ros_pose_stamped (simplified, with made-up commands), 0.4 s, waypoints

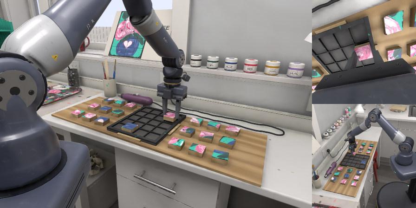R 487 -329 53, 1 0 -100, -49 -87 0, 44. Base. Camera -275 -266 381, 94 0 -35, 0 -100 1
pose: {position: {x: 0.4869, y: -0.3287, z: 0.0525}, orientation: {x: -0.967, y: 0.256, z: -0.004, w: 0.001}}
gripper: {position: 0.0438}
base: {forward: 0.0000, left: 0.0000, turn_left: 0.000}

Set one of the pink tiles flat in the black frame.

pose: {position: {x: 0.4863, y: -0.3293, z: 0.0502}, orientation: {x: -0.967, y: 0.256, z: -0.004, w: 0.000}}
gripper: {position: 0.0339}
